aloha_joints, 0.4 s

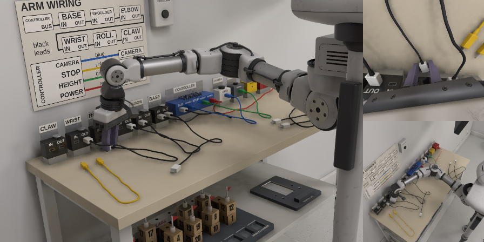R joints 13 101 -91 84 92 -83 50, 779 305 14, 18 7 -98, -37 93 0, 26. Torso joints 436. Base. Camera -255 920 460, 72 -63 -31, -67 -74 -6
[0.218, 1.764, -1.588, 1.471, 1.612, -1.447, 0.879, 0.24, 0.436, 0.000, 0.000, 0.000]

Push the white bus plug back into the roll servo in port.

[0.219, 1.762, -1.588, 1.472, 1.610, -1.447, 0.880, 0.00, 0.436, 0.000, 0.000, 0.000]
